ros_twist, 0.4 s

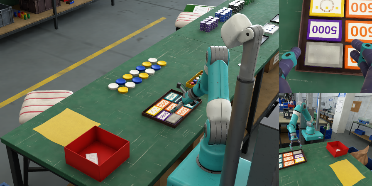R 400 -266 898, 64 7 -76, 10 -100 -1, 74, tips 0 -45 122, 10 44 123, -10 44 123. Camera -377 1201 1973, 48 -71 -52, -82 -57 2

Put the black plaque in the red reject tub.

twist: {linear: {x: 0.001, y: 0.003, z: -0.077}, angular: {x: 0.02, y: 0.03, z: 0.00}}
gripper: {position: 0.074}
thumb: {thumb_x: 0.000, thumb_y: 0.000, thumb_z: 0.000}
index: {index_x: 0.000, index_y: 0.000, index_z: 0.000}
middle: {middle_x: 0.000, middle_y: 0.000, middle_z: 0.000}
